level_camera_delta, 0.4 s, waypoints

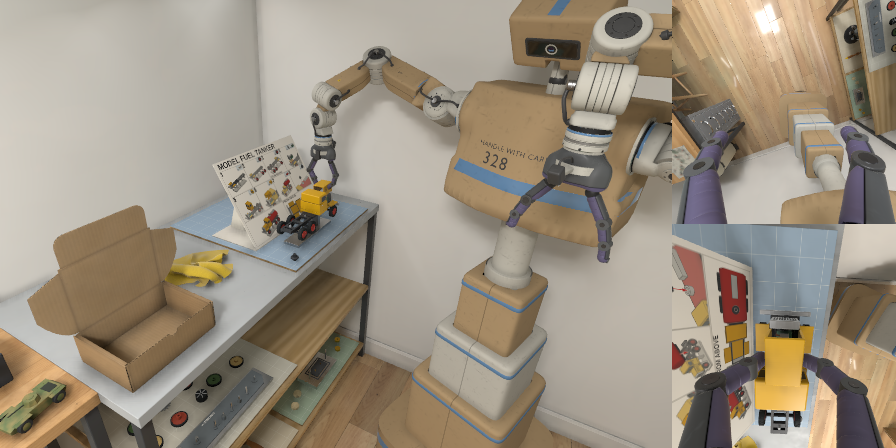R -30 528 1321, 1 100 3, 89 1 -47, 36, tips 0 -26 145, 0 26 145. L 375 312 581, 0 100 0, -67 0 74, 126, tips 0 75 146, 0 -74 147. Base. Camera 690, 1 46 89, 100 -3 0

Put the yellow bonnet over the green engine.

R498506498505500497485t500520493i500473490 L500500499 B500501500
